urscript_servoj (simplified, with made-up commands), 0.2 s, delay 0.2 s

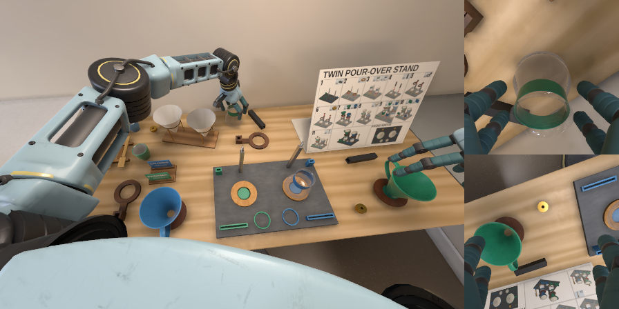R joints 84 88 -63 120 100 -108 -57, 364 -378 1021, 0 0 -100, 0 100 0, 112, tips 19 -66 131, 19 66 131, -19 66 131, -19 -66 131. L joints 92 13 -111 49 -76 65 96, 647 114 851, 17 -9 -98, 45 89 0, 71, tips 19 44 131, 19 -44 131, -19 -44 132, -19 44 131. Torso joints 648. Base. Head 12 57. Camera 122 13 1334, 53 11 -84, 20 -98 0
right: servoj([1.4618, 1.5439, -1.1055, 2.0896, 1.7487, -1.8795, -0.9984])
right: rq_move(0)
right: set_thumb([0.019, -0.066, 0.131])
right: set_index([0.019, 0.066, 0.131])
right: set_middle([-0.019, 0.066, 0.131])
right: set_ring([-0.019, -0.066, 0.131])
left: servoj([1.6031, 0.2352, -1.9346, 0.8487, -1.3240, 1.1270, 1.6814])
left: rq_move(93)
left: set_thumb([0.019, 0.044, 0.131])
left: set_index([0.019, -0.044, 0.131])
left: set_middle([-0.019, -0.044, 0.132])
left: set_ring([-0.019, 0.044, 0.131])
set_torso([0.648])
set_base([0.000, 0.000, 0.0000])
set_head([0.2021, 1.0014])

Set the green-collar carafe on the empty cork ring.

left: servoj([1.6022, 0.2334, -1.9347, 0.8472, -1.3245, 1.1262, 1.6818])
left: rq_move(148)
left: set_thumb([0.019, 0.032, 0.131])
left: set_index([0.019, -0.032, 0.131])
left: set_middle([-0.019, -0.033, 0.132])
left: set_ring([-0.019, 0.032, 0.131])
set_base([0.000, 0.000, 0.0003])
